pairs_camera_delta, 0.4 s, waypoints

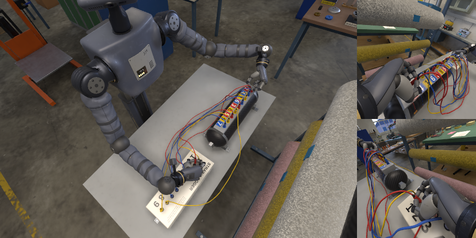R 87 206 898, 17 -33 93, 98 10 -14, 1, tips 18 35 106, 19 56 108, 7 45 62, -10 43 55, -22 42 51. L 391 -165 985, -63 68 38, -49 -73 49, 1, tips 17 -35 106, 19 -56 108, 7 -45 62, -11 -43 56, -22 -42 51. Base. Camera 978, -8 -52 -85

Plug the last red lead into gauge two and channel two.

R: position x=-3 y=+9 z=+2 grip=-1 thumb thumb_x=+1 thumb_y=+6 thumb_z=-3 index index_x=+1 index_y=-6 index_z=-3 middle middle_x=+0 middle_y=+0 middle_z=+0 ring ring_x=+0 ring_y=+0 ring_z=+0 little little_x=+1 little_y=-1 little_z=+1 | L: position x=+5 y=+1 z=+4 grip=-1 thumb thumb_x=+0 thumb_y=-5 thumb_z=-2 index index_x=+1 index_y=+6 index_z=-4 middle middle_x=+0 middle_y=+0 middle_z=+0 ring ring_x=+0 ring_y=+0 ring_z=+0 little little_x=+1 little_y=+0 little_z=+0 | base forward=+0 left=+0 turn_left=+0.0
